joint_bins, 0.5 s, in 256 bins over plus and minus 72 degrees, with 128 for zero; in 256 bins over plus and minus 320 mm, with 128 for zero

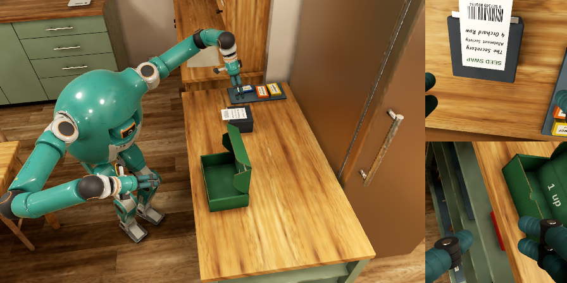R joints 73 83 -22 104 125 -73 2, 503 -189 1013, 10 75 -65, 75 37 55, 40, tips 0 -30 145, 12 28 147, -12 28 147. L joints 92 102 -35 105 100 -103 -15, 471 418 1045, 22 7 -97, -67 73 -10, 110, tips 0 64 145, 12 -63 146, -12 -63 147. Torso joints 375. Base. Camera 1109 -588 1898, -44 55 -71, 80 60 -3

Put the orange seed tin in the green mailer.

128 128 128 128 128 128 128 81 128 128 128 128 128 128 128 128 128 128 128 128 128 128 128 128 223 128 128 128 128 128 128 128 128 128 128 126 140 124
